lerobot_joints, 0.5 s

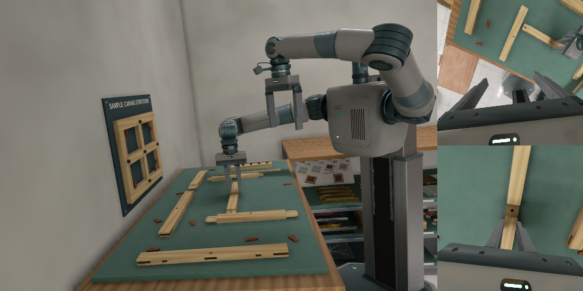R joints 78 44 -79 108 83 -95 6, 585 -236 877, 0 0 -100, 83 -56 0, 33. L joints 119 24 -89 101 -61 97 -101, 519 62 1165, 0 0 -100, 0 -100 0, 128. Torso joints 656. Base. Camera 1216 934 1314, -44 -88 -17, -88 46 -12
{"right_j1.pos": 78.5, "right_j2.pos": 44.5, "right_j3.pos": -78.9, "right_j4.pos": 107.7, "right_j5.pos": 82.6, "right_j6.pos": -95.2, "right_j7.pos": 6.1, "right_grip.pos": 26, "left_j1.pos": 119.2, "left_j2.pos": 24.0, "left_j3.pos": -89.1, "left_j4.pos": 101.1, "left_j5.pos": -61.3, "left_j6.pos": 97.0, "left_j7.pos": -100.8, "left_grip.pos": 100, "t1.pos": 656.0, "forward.pos": 0.0, "left.pos": 0.0, "turn_left.pos": 0.0}

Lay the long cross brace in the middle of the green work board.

{"right_j1.pos": 78.4, "right_j2.pos": 44.5, "right_j3.pos": -78.9, "right_j4.pos": 107.6, "right_j5.pos": 82.6, "right_j6.pos": -95.1, "right_j7.pos": 6.0, "right_grip.pos": 36, "left_j1.pos": 119.2, "left_j2.pos": 24.0, "left_j3.pos": -89.1, "left_j4.pos": 101.1, "left_j5.pos": -61.3, "left_j6.pos": 97.0, "left_j7.pos": -100.8, "left_grip.pos": 100, "t1.pos": 656.0, "forward.pos": 0.1, "left.pos": 0.2, "turn_left.pos": 0.0}
